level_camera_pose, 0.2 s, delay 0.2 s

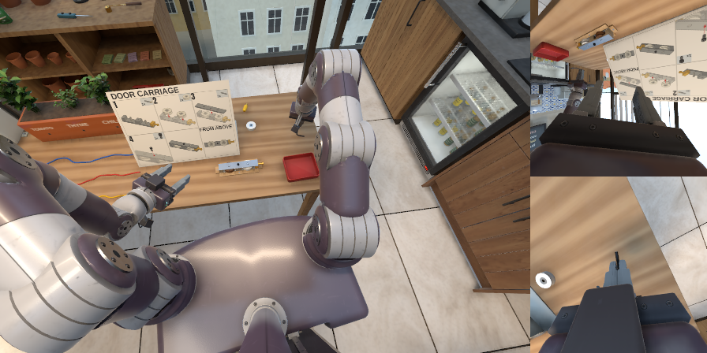R 146 752 632, 2 96 29, 98 5 -21, 4. L -265 601 304, 32 52 79, -86 -19 47, 54. Camera 820, 0 90 44, 100 0 0
R536688408502596529598505479004 L434650326532552579414481547054

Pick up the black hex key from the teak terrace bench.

R523681387482598505584517448000 L458651335548560564457452576034
